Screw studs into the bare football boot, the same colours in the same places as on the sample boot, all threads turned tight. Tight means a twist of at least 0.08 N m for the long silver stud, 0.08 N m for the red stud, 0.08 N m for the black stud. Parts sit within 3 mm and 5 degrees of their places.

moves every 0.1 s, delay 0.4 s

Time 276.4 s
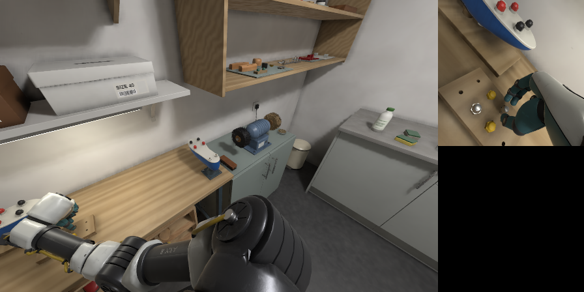C536 R353654322500600501417499556022t515529624i523565625m507566625r490540566l479539559e446609276

Rt500504500i500497500m499495500
hold
Rt500504500i500497500m500495500
Rt500505500i500496500m500495500
Rm500495500
Rt500501500i500496501m500500499
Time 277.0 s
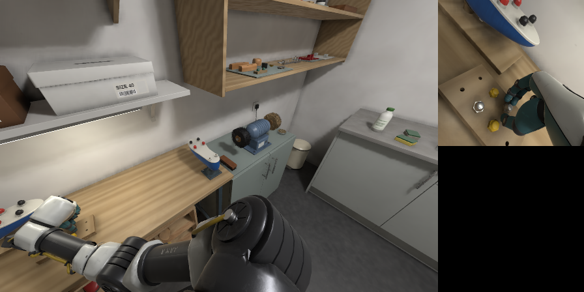C536 R353656323500600501417499556019t515530624i523563625m506563625r490540566l479539559e446609277

Rt500504499i500500499m500498499
Rt501509497i499498499m500496498r500500498l500501499
Rt501513496i499497498m500493498r500500497l501500497
hold
Ri499495498r500500497l501500497
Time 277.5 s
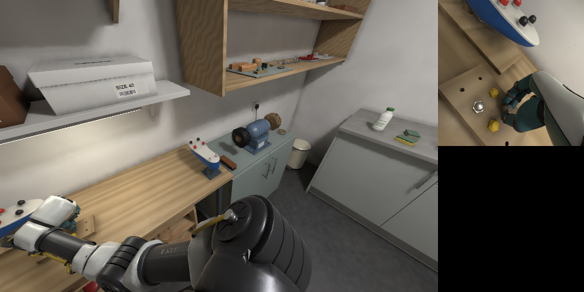C536 R353655323500600501417499556013t515532625i524560626m506560626r490540566l479539559e446609277

R500497499m499494497r500500497
R500494499r500500497l500500498
R500490499r500500497l500500498
R501485499
R505475502500498500500r500501497l500501498
